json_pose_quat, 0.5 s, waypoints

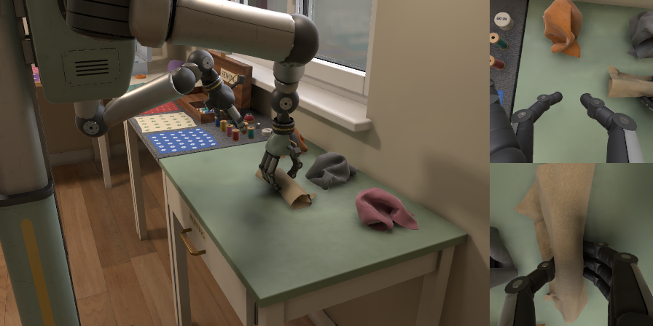R 526 3 790, -1 1 -100, -100 1 1, 28, tips 0 -23 144, 23 22 147, 0 23 146, -23 22 146. L 495 230 891, 50 0 -87, 0 -100 0, 26, tips 0 23 145, 23 -103 129, 0 -21 147, -23 -102 129. Base. Camera -33 -996 1327, 38 84 -39, 91 -41 -1
{"right": {"position": [0.526, 0.003, 0.790], "rotation": [0.001, -0.705, 0.709, 0.006], "gripper": 0.028, "thumb": [0.000, -0.023, 0.144], "index": [0.023, 0.022, 0.147], "middle": [0.000, 0.023, 0.146], "ring": [-0.023, 0.022, 0.146]}, "left": {"position": [0.495, 0.230, 0.891], "rotation": [0.001, 0.966, 0.000, 0.257], "gripper": 0.026, "thumb": [0.000, 0.023, 0.145], "index": [0.023, -0.103, 0.129], "middle": [0.000, -0.021, 0.147], "ring": [-0.023, -0.102, 0.129]}, "base": [0.000, 0.000, 0.000]}

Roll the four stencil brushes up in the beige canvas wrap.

{"right": {"position": [0.525, 0.002, 0.784], "rotation": [-0.001, -0.706, 0.709, 0.007], "gripper": 0.047, "thumb": [0.000, -0.034, 0.145], "index": [0.023, 0.031, 0.147], "middle": [0.000, 0.031, 0.146], "ring": [-0.023, 0.031, 0.146]}}
